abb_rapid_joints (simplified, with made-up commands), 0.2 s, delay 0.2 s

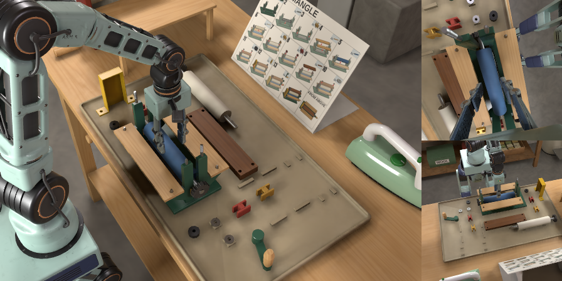R joints -24 9 -14 124 3 48 98, 390 71 142, -1 1 -100, -100 0 1, 49. Torso joints 368. Base. Camera -9 -695 1112, 37 55 -75, 83 -56 0
MoveAbsJ [-24.1,8.9,-14.2,124.0,3.5,47.7,97.9], v10, fine, tool0;
g_MoveTo 48.9;
Set_torso [368.2];
Set_base [0.0,0.0,0.0];

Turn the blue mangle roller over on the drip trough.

MoveAbsJ [-24.1,9.3,-14.1,124.0,3.6,47.4,97.9], v10, fine, tool0;
Set_base [-0.1,0.1,0.0];
